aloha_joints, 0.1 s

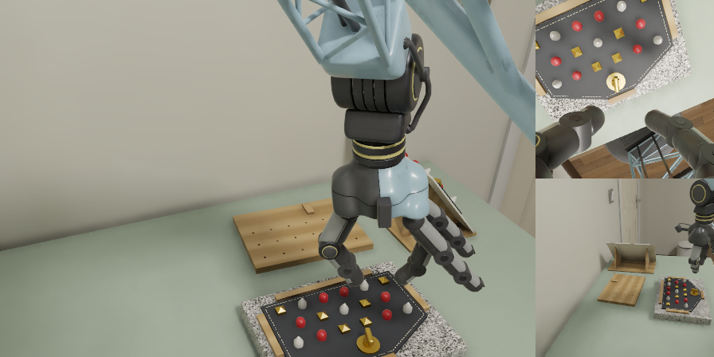R joints -37 46 -63 125 51 45 69, 548 -143 182, -6 -9 -99, -63 -77 11, 40, tips 0 -32 176, 30 118 162, 0 31 178, -30 114 166. Torso joints 595. Camera 204 274 640, 71 -49 -52, -57 -82 0
[-0.638, 0.801, -1.095, 2.182, 0.896, 0.786, 1.207, 0.26, 0.000, -0.032, 0.176, 0.030, 0.118, 0.162, 0.000, 0.031, 0.178, -0.030, 0.114, 0.166, 0.595]

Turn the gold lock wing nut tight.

[-0.698, 0.758, -1.188, 2.164, 0.808, 0.860, 1.261, 0.40, 0.000, -0.044, 0.176, 0.030, 0.124, 0.158, 0.000, 0.043, 0.178, -0.030, 0.119, 0.161, 0.595]
